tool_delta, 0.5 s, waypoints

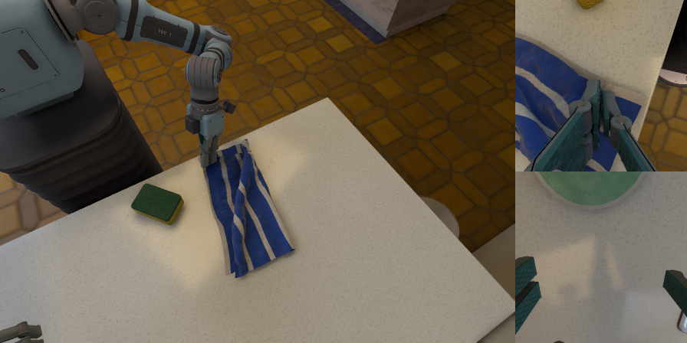R -453 600 -36, 0 100 0, -85 0 -52, 120. L -140 650 410, -9 94 -33, -70 18 69, 1. Camera 678, -1 87 49, 100 1 0

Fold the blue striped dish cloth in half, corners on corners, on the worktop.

R500500500500500500501 L490529502498501506499
